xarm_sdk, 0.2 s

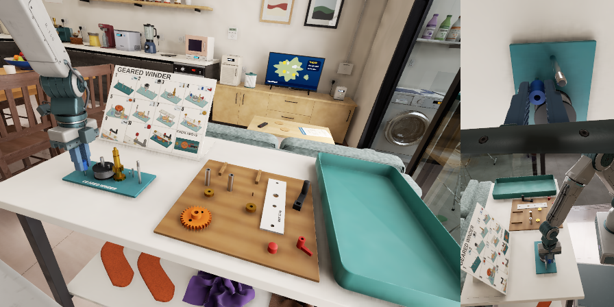R 436 251 49, 0 0 -100, 97 24 0, 17. Camera 100 -329 406, 82 33 -46, 42 -90 10
arm.set_servo_cartesian([435.8, 250.5, 48.9, -179.9, 0.2, 103.8])
arm.set_gripper_position(131)

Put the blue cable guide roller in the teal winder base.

arm.set_servo_cartesian([435.8, 250.7, 42.7, -179.9, 0.2, 103.8])
arm.set_gripper_position(66)
